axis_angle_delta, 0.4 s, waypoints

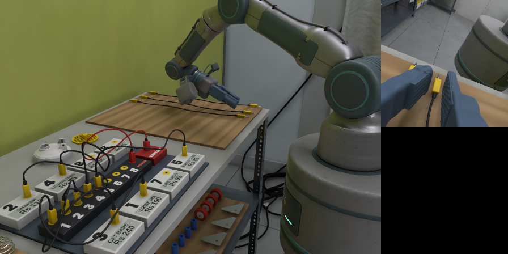R 265 -423 919, -81 40 -43, 39 91 12, 18. Base. Camera 395 750 1283, 2 -93 -36, -100 -2 0

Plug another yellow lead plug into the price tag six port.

position: -2.1 1.6 -3.2; rotation: 0.02 0.95 0.30 1.7
base: 0.0 0.0 0.0
